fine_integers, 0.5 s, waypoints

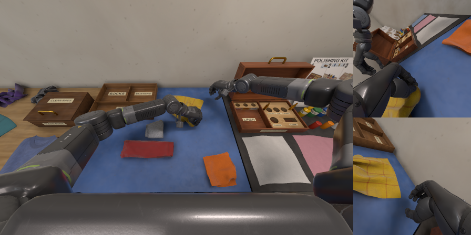R 600 -234 101, 12 7 -99, 84 52 14, 27, tips 15 26 124, 21 68 126, 4 68 125, -13 68 121, -27 70 109. L 431 -109 46, 2 -15 -99, -16 97 -15, 0, tips 13 -43 124, 22 -49 125, 4 -51 126, -13 -47 122, -28 -49 109. Base. Head 0 54. Camera 68 -2 623, 58 0 -82, 0 -100 0
60036,-23405,10105,14872,26746,1852,2717,1521,2566,12409,2098,6771,12558,406,6793,12518,-1266,6829,12133,-2736,7032,10928,43101,-10947,4599,-2563,31099,-2391,0,1346,-4301,12421,2218,-4859,12497,443,-5144,12558,-1267,-4702,12170,-2754,-4935,10948,0,0,0,1,9506

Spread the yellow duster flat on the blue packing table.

59924,-23190,9168,11782,28765,983,2769,1522,2483,12444,2105,6853,12553,406,6828,12543,-1264,6833,12130,-2766,6963,10909,38825,-11852,4194,-708,31265,-2980,0,1696,-6388,11521,1983,-3745,11995,406,-4531,12299,-1265,-4717,12165,-2746,-4932,10948,9,2,0,3,9501
